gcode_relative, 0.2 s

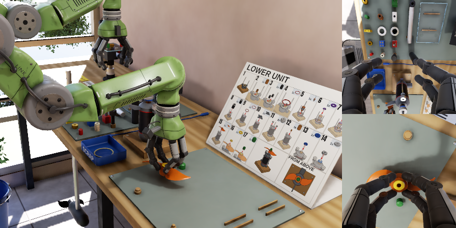R 505 -177 48, 1 0 -100, -36 93 0, 9, tips 18 -12 146, 18 13 146, -18 13 145, -18 -12 145. L 549 239 224, 0 0 -100, 100 0 0, 65, tips 19 41 146, 18 -41 147, -18 -41 147, -18 41 147. Base. Camera 20 -906 555, 52 77 -38, 84 -55 4

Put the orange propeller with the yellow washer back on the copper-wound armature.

T1 G91 G1 X-0.5 Y0.1 Z1.5 A0.0 B0.0 C0.0 S0.0
T2 G91 G1 X0.0 Y0.0 Z0.0 A0.0 B0.0 C0.0 S65.4
